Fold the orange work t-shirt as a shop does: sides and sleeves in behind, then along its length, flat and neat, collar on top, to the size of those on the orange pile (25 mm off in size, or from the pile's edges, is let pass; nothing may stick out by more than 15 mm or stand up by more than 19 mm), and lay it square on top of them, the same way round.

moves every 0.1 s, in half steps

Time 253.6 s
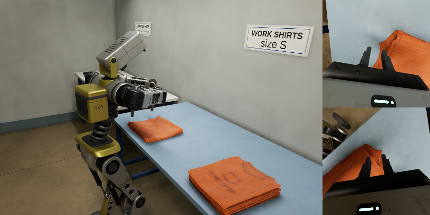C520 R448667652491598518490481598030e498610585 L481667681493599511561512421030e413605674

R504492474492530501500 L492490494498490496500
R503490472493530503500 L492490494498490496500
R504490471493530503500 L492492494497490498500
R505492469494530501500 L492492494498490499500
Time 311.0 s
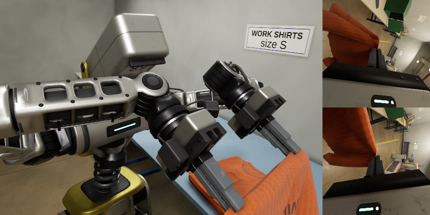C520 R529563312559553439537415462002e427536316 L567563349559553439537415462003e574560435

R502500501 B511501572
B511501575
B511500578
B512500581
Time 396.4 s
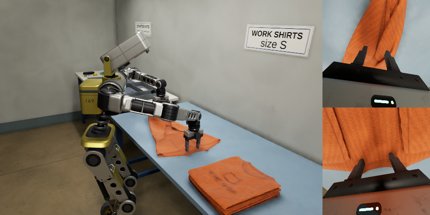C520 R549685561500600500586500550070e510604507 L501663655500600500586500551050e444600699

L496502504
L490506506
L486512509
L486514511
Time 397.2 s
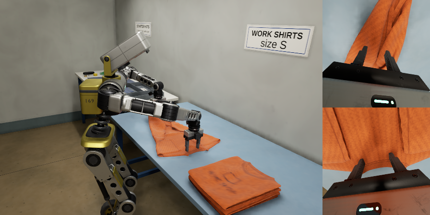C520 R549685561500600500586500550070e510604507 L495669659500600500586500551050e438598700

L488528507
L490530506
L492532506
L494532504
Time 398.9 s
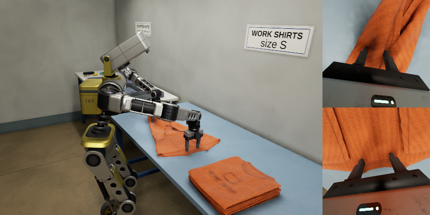C520 R549685561500600500586500550070e510604507 L492683660500600500586500551041e438601700

hold
L498502498500500500497
hold
L498500498500500502497
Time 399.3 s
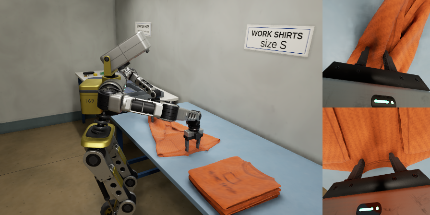C520 R549685561500600500586500550070e510604507 L491683660500600500586500551036e438601700

L498500498
L498500498500500500497
hold
L498502498500500500497
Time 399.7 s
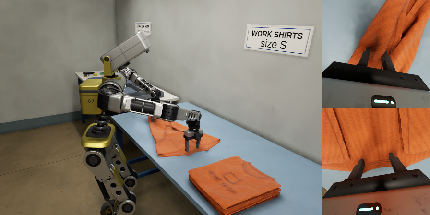C520 R549685561500600500586500550070e510604507 L491683659500600500586500551030e438601700

L498502498
L498500498500500500497
L498500498
L498502498500500500497
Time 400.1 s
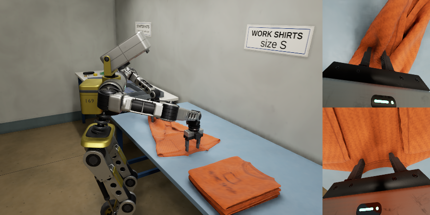C520 R549685561500600500586500550070e510604507 L490683659500600500586500551024e438601700

hold
L500500500498500500497
hold
L500500500500500500497
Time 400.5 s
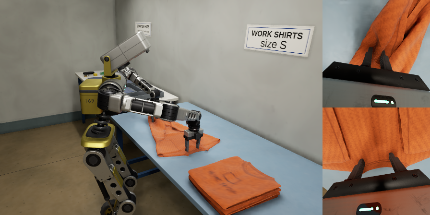C520 R549685561500600500586500550070e510604507 L490683659500600500586500551018e437600700

hold
L502502500500500500497
hold
L500500500500500500497
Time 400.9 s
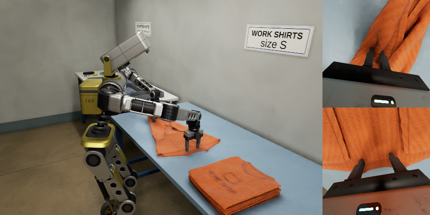C520 R549685561500600500586500550070e510604507 L490683659500600500586500551013e438600700

L500500500
L502500502500500500493
L502502502500500500493
hold
L500502500
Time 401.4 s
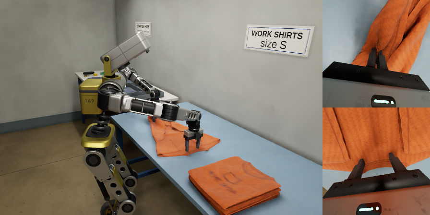C520 R549685561500600500586500550070e510604507 L490683659500600500586500551005e437600700

hold
L500500500500500502490
hold
hold
hold
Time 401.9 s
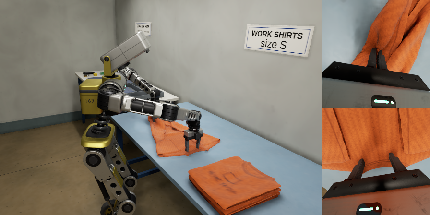C520 R549685561500600500586500550070e510604507 L490683659499600500586501551004e438600700

L500492500
L498478500
L498470500
L498466500500500498500
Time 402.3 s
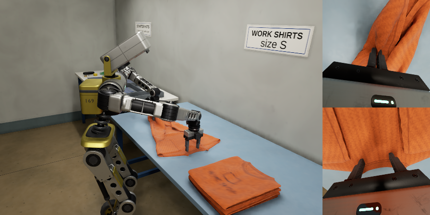C520 R549685561500600500586500550070e510604507 L489679659499600500586501551004e436599700

L496462498
L494458498
L492458498502500500500
L486460497
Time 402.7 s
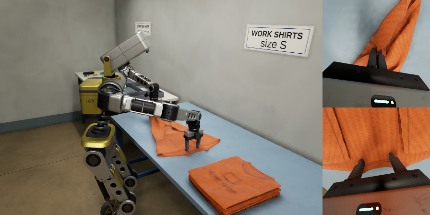C520 R549685561500600500586500550070e510604507 L488670659500600500586499551004e433595701

L482462497
L478464495
L474466493
L470468493
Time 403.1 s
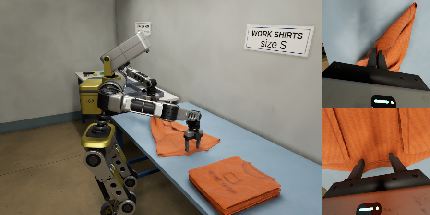C520 R549685561500600500586500550070e510604507 L483662658501600501586499551004e427591701

L466472494e468488497
L468476493
L478484495
L490494498
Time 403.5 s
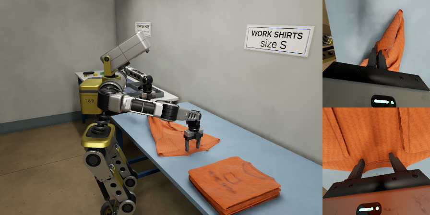C520 R549685561500600500586500550070e510604507 L476657656501600501586499551004e420589700

hold
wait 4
R500508498
R500508496 L502500498 B500500502
B500500504
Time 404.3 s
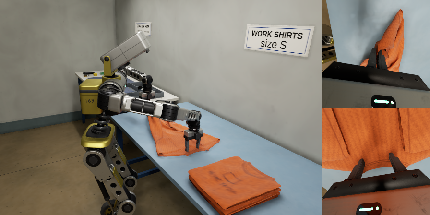C520 R549685561500600500586500551070e510604507 L476656656500600501586499551004e420589700

R500508494 L504500498 B500500505
R500508494 L506500498500502500500 B500500506
R498508492500502500500 L508500498 B500500508
R498508490500504500500 L508500496500502500500 B500500509
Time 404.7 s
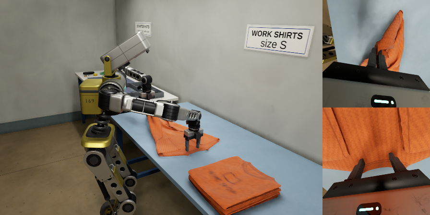C520 R550685562500600500586500552070e511604507 L475656657500600501586499552004e419589700

R498508486 L510500494500504500500 B500500510
R498508484502504500500 L512500494500504500500 B500500512
R498508482 L514500494500504500500 B500500514
R498508480500504500500 L514500492500504500500 B500500515
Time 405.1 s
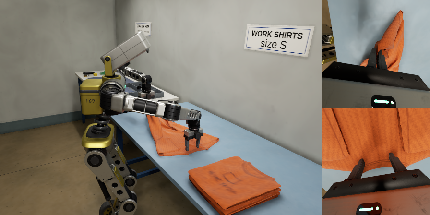C520 R550685563500600500585500553070e513604507 L474656657500600501585499552004e418591701

R498508476500506498500 L516500490500506502500 B500500515
R497508474500506498500 L518500488500506500500 B500500516
R497508472500508500500 L520500487500506500500 B500500518
R497508472500508500500 L521500489500506500500 B500500519
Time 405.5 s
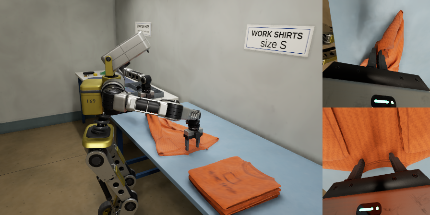C520 R550685564500600500585500553070e515603507 L474656657500600501585500553004e417593701

R498508470500508500500 L521500487500506500500 B500500520
R497508466500508500500 L523500486500508500500 B500500521
R497508464500508500500 L525500486500508500500 B500500522
R498508464500508500500 L526500485500508500500 B500500522
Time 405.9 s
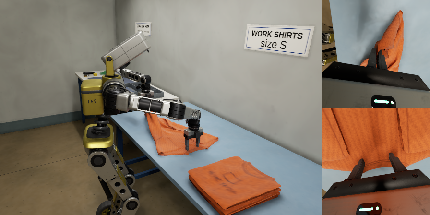C520 R550685565500600500585500553070e519602506 L473656658500600500584500554004e416596701

R497508461500508500500 L526500483500508500500 B500500522
R496508459502508500500 L529500484500510500500 B500500523
R497508459502510500500 L529500484500510500500 B500500524
R497508459500510500500 L529500485500508500500 B500500524
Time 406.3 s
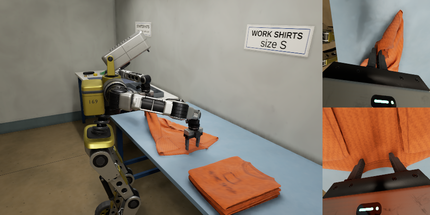C520 R550685565500600500584500554070e522601505 L473656658500600500584500554004e415600701

R496508456500510498500 L528502483500508500500 B500500524
R497508456500510498500 L531502482500510500500 B500500524
R496508456500510500500 L531500481500510500500 B500500525
R497508456500510500500 L530500481500510500500 B500500525
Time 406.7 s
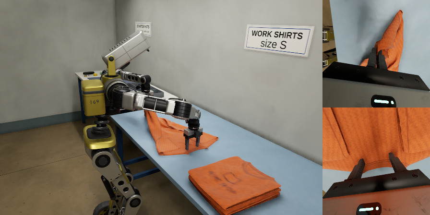C520 R550685566500600500584500554070e525600505 L473657658500600500584500554004e415603700

R498508456500510500500 L530500481500510500500 B500500524
R497508455500510500500 L530500482500510500500 B500500524
R498508453500510500500 L531500483500510500500 B500500524
R496508454501510498500 L529500482500510500500 B500500523
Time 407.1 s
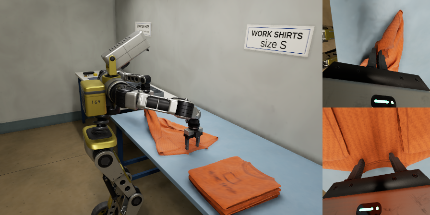C520 R550685566499600500584500554070e527600504 L473656658500600500584500554004e414605699

R497508454501510498500e488492462 L530500483500508500500 B500500522
R498508454500510500500 L530500484500508500500e538500495 B500500522
R496508455498510499500 L528500483500510500500 B500500522
R497508455498510499500 L527498483501510498500 B500500521
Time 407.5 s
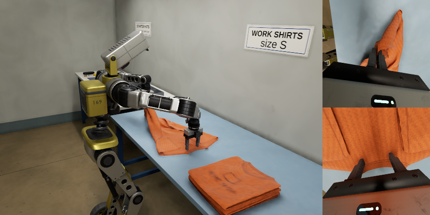C520 R550685565500600500584500554070e530598504 L473656658500600500584500554004e413606697

R497508457500510500500 L525500483501508498500 B500500520
R497508459500508500500 L527500484500508500500 B500500519
R497508459500508500500 L527500484500508500500 B500500518
R497508461498508499500 L525500486500508500500 B500500516
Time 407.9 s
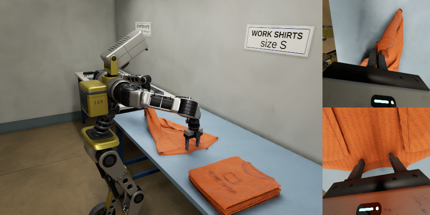C520 R550685565499600500585500553070e531598503 L474656658500600500585500553004e413607696

R497508462498508499500 L522500487500506500500 B500500515
R498508465500506500500 L521500486500506500500 B500500515
R499508468500506500500 L518500487500506500500 B500500514
R499508469498506499500 L518500489500506500500 B500500512
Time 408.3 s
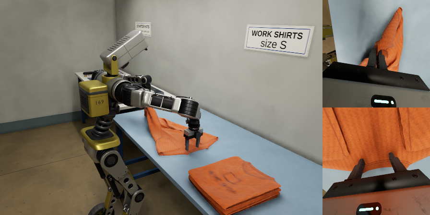C520 R550685564499600500585500553070e532597502 L474656657500600500585500553004e413608694

R499508469499506497500 L518500489500506500500 B500500510
R498508471 L515500490500506500500 B500500509
R498508476500504500500 L512500491 B500500508
R498508480500504500500 L511500493500502500500 B500500507
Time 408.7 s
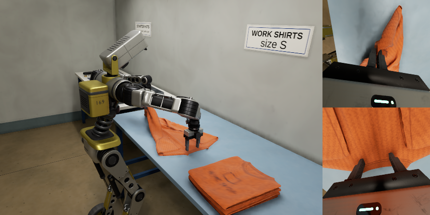C520 R550685563500600501585500552070e531597501 L475657657500600500585500552004e413609693

R498508480498504499500 L510500495500504500500 B500500505
R499508483 L509500496 B500500503
R500508486498502499500 L508500495500502500500 B500500502
R499508487 L507500497
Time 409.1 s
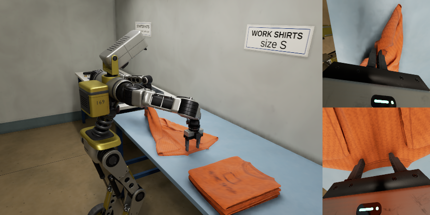C520 R549685562500600500586500551070e531597500 L476657656500600500586500551004e414609693

R499508490 L504498498
R499508490501502498500 L504498498500502500500
hold
hold
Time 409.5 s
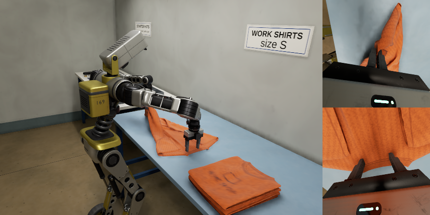C520 R549685560500600501587500550070e531597499 L476656656500600500587500550004e415609692

hold
hold
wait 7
R500482500498500499490
R500456504498500499490 L498500499
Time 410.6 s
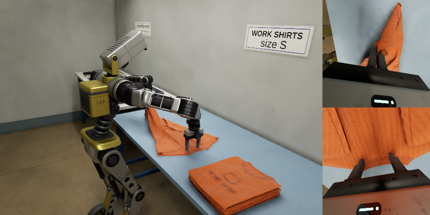C520 R549682560500600500587500550060e530597499 L477656656500600500586500550004e415609692

R497444512501502498480
R496448514498504499500
R496462518498506499500 L498502499
R495474523500508500500
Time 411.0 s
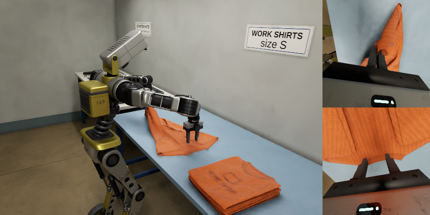C520 R548672564500600499589500546050e530594498 L476657656500600500586500550004e414609692

R491482530500516500500 L498502499
R487488536500524500500 L498502499
R482492548500526500500 L498502499
R478494554500528500500 L497500501
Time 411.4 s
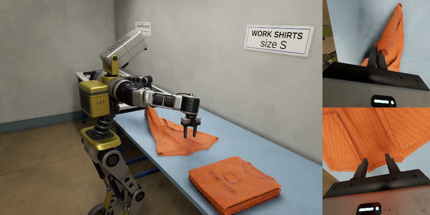C520 R545670573500600499595500530050e533593504 L476657656500600500586500550004e414609692

R475492562500528500500e523494554 L497500501
R471492569500526500500e521494565 L498500499
R468494574500526500500e519496571 L498502499
R467496579500528500500e515498573 L497502498
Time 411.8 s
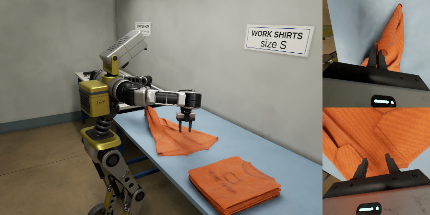C520 R539668588500600499599500510050e538592518 L475657655500600500586500550004e414609692

R465496582500528500500
R462496583500526500500 L497500501
R463496581503526499500
R463496581503528499500 L498502499
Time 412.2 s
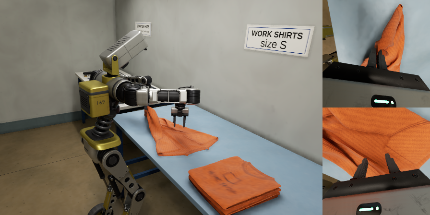C520 R531667606500600499599500489050e539593536 L475657655500600500586500550004e413609693

R464498579500528500500 L498502499
R466498578500526500500
R467500571500526500500 L497500501
R469502568501528498500 L497500498
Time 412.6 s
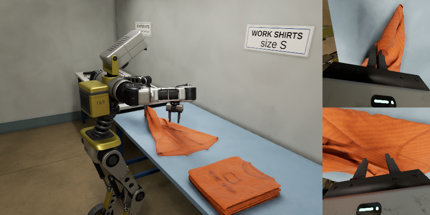C520 R523667623500600499595500469050e537595553 L474657655500600500586500550004e413609693

R469502568501532498500e477500566
R468504570503536499500 L498502499
R466508569502536501500 L497502501
R466512569500536500500 L497502501
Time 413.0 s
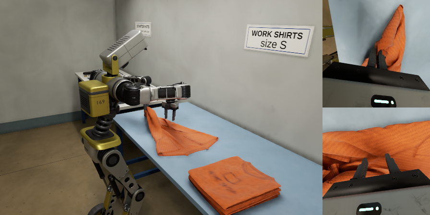C520 R516668638500600499583500445050e531596568 L474658655500600500586500550004e413609693

R470514564501536498500 L498500499
R473514554501536498500 L498500499
R480516539500534500500 L498500499
R486518526500528500500
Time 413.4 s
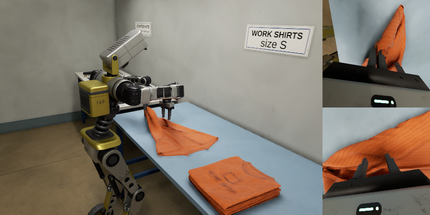C520 R511672649500600499566499425050e523599580 L473658655500600500587500550004e412609693

R492520516503518499500 L498502499
R496524510503510499500
R496530507500504500500 L497500501
R496532507500504500500 L497500501
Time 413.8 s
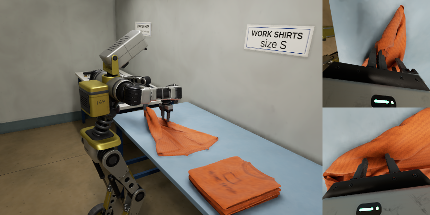C520 R510678651500600499560499420050e520603582 L473658655500600500586500550004e412609693

R497534505500504500500
R499534502 L498500499
R500522500500502500500 L498500499
hold
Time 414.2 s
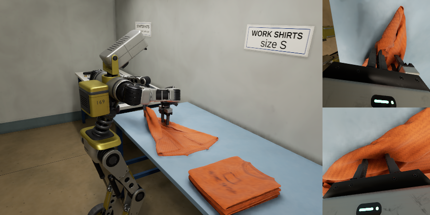C520 R510683651500600499558499419050e518607584 L473658655500600500586500550004e412610693

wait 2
R500502500
R500506500
R500508500
R500508500
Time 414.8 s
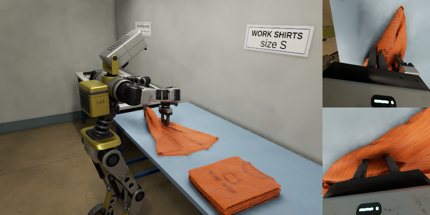C520 R510684652500600499558500419050e518607584 L473658655500600500586500550004e412610693

R500508500
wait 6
R500508500
hold
hold
L490506496500498500500
L481510493501498498500
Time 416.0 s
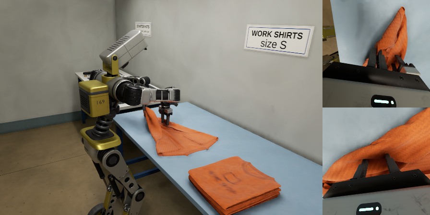C520 R510684652500600499558500419050e518607584 L471659654500600500586499551004e411610693

L478512491502500497500
L479512492502500497500
L482514491
L482516491502500497500
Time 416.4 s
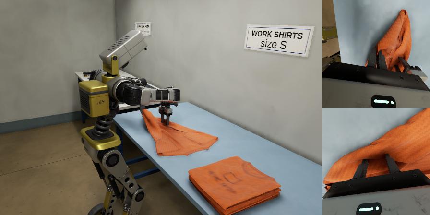C520 R510684652500600499558500419050e518607584 L467662652503600502586497551004e407611693

L483518494
L483520494502500497500
L484520495502500497500
L484520495503500495500
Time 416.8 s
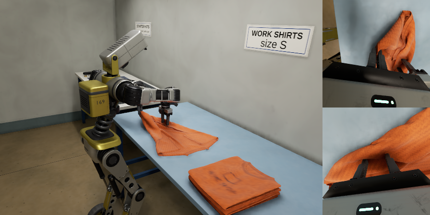C520 R510684652500600499558500419050e518607584 L463666651506600504586493551004e404613693

L486520496504500493500
L487522494504500493500
L486526496504500493500
L488528497504500493500
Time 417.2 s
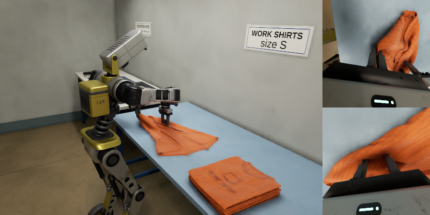C520 R510684652500600499558500419050e518607584 L460671649511599507585487550004e400615693

L488528497504500493500
L489530495504500493500
L489532495504500493500
L489530498503500495500
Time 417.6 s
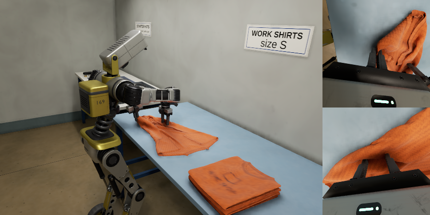C520 R510684652500600499558500419050e518607584 L458678648517598510585481550004e396618692

L493518500502500497500
hold
hold
hold
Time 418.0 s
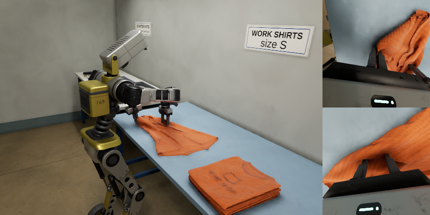C520 R510684652500600499558500419050e518607584 L457679648518598511584479550004e394619691

L500500500500500500540
L500500500500500500540
L502500501500500500540
L502500501500500500525
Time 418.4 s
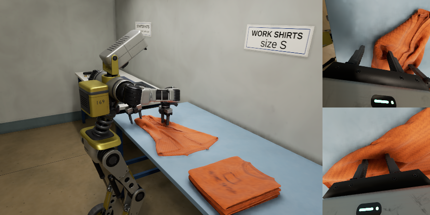C520 R510684652500600499558500419050e518607584 L457679648518598511584479550069e394619691

hold
hold
L500494500500498500500
L502478501498494499500
L502468501498494499500
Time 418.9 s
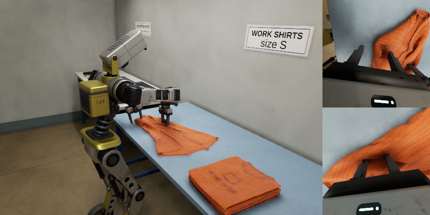C520 R510684652500600499558500419050e518607584 L457677648518598511583479551069e395618692

L501466503498494499500
L499472502497492501500
L500476500499492502500
L503482502498488499500
